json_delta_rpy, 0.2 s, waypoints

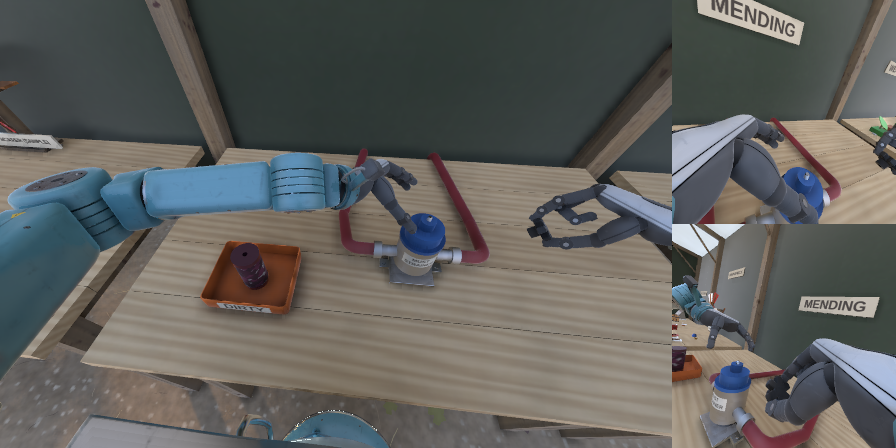R 454 -306 204, 8 68 -73, 80 39 45, 17, tips 15 25 124, 15 67 126, 7 45 64. L 487 -87 207, -5 -80 -60, -100 6 -1, 96, tips 15 10 124, 21 -104 124, 4 -105 126. Base. Camera 152 9 521, 65 7 -76, 11 -99 0

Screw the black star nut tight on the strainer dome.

{"right": {"position": {"x": 0.5, "y": 4.1, "z": 1.0}, "rotation": {"roll": -1.5, "pitch": -2.6, "yaw": 3.1}, "grip": 0.01, "thumb": {"thumb_x": 0.9, "thumb_y": 9.4, "thumb_z": -2.0}, "index": {"index_x": 1.3, "index_y": -8.9, "index_z": -1.9}, "middle": {"middle_x": 0.0, "middle_y": -1.0, "middle_z": 0.5}}, "left": {"position": {"x": 1.1, "y": 13.6, "z": 0.6}, "rotation": {"roll": -0.4, "pitch": 0.1, "yaw": -1.4}, "thumb": {"thumb_x": 0.0, "thumb_y": 2.9, "thumb_z": -0.2}, "index": {"index_x": -0.1, "index_y": -1.5, "index_z": 0.3}, "middle": {"middle_x": 0.1, "middle_y": -0.6, "middle_z": -0.1}}, "base": {"forward": 0.5, "left": -0.3, "turn_left": 0.0}}
